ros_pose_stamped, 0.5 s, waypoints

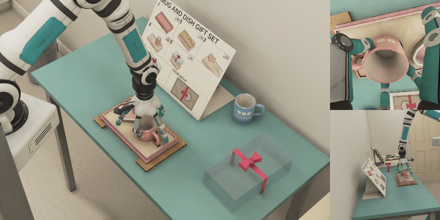R 442 -231 79, -2 -1 -100, 100 2 -2, 72, tips 0 -44 147, 89 -29 145, 26 36 146, -26 36 147, -91 -30 145. Base. Camera -552 -773 1402, 61 29 -74, 44 -90 1
pose: {position: {x: 0.4421, y: -0.2309, z: 0.0785}, orientation: {x: -0.699, y: -0.715, z: 0.009, w: 0.003}}
gripper: {position: 0.0723}
thumb: {thumb_x: 0.0000, thumb_y: -0.0439, thumb_z: 0.1466}
index: {index_x: 0.0890, index_y: -0.0293, index_z: 0.1453}
middle: {middle_x: 0.0256, middle_y: 0.0363, middle_z: 0.1462}
ring: {ring_x: -0.0257, ring_y: 0.0358, ring_z: 0.1466}
little: {little_x: -0.0914, little_y: -0.0296, little_z: 0.1445}
base: {forward: 0.0000, left: 0.0000, turn_left: 0.000}

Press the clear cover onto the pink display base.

pose: {position: {x: 0.4421, y: -0.2308, z: 0.0784}, orientation: {x: -0.699, y: -0.715, z: 0.010, w: 0.004}}
gripper: {position: 0.0863}
thumb: {thumb_x: 0.0000, thumb_y: -0.0511, thumb_z: 0.1466}
index: {index_x: 0.1068, index_y: -0.0349, index_z: 0.1344}
middle: {middle_x: 0.0301, middle_y: 0.0416, middle_z: 0.1462}
ring: {ring_x: -0.0300, ring_y: 0.0413, ring_z: 0.1466}
little: {little_x: -0.1098, little_y: -0.0356, little_z: 0.1322}
base: {forward: 0.0001, left: 0.0001, turn_left: 0.000}
